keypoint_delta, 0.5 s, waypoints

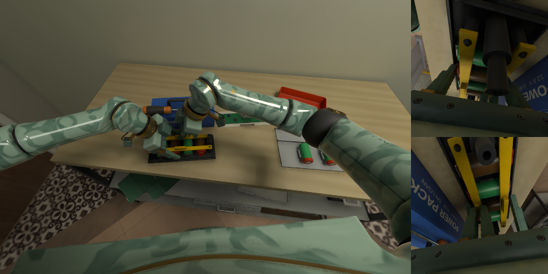R -84 461 306, -42 91 -2, 7 1 -100, 7. L -104 491 282, 51 86 5, -7 -2 100, 82. Base. Camera 522, 0 84 54, 100 0 0

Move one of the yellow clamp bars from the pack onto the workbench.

R500480502500500493499499506 L502517501496504501497500492 B500500500
